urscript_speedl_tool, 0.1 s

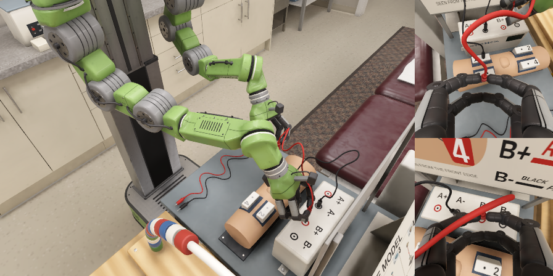R 203 667 382, 48 83 -28, -50 0 -87, 6, tips 19 -12 130, 18 11 131, -18 6 130, -18 -6 130. L 167 647 604, 29 81 -50, -86 -1 -51, 7, tips 18 11 131, 18 -11 131, -18 -7 131, -18 4 131. Base. Camera 1566, -5 70 71, 100 7 0

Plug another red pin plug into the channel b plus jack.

speedl(in_tool([-0.005, -0.010, 0.020, 0.00, 0.00, 0.00]), a=5) # right
rq_move(255) # right
set_thumb([0.001, 0.011, -0.011]) # right
set_index([0.000, -0.010, 0.009]) # right
set_middle([0.000, -0.010, 0.000]) # right
set_ring([0.000, 0.010, 0.000]) # right
speedl(in_tool([0.000, 0.000, 0.000, 0.00, 0.00, 0.00]), a=5) # left
rq_move(255) # left
set_thumb([0.000, 0.000, 0.000]) # left
set_index([0.000, 0.000, 0.000]) # left
set_middle([0.000, 0.000, 0.000]) # left
set_ring([0.000, 0.000, 0.000]) # left
set_base([0.000, 0.000, 0.00])
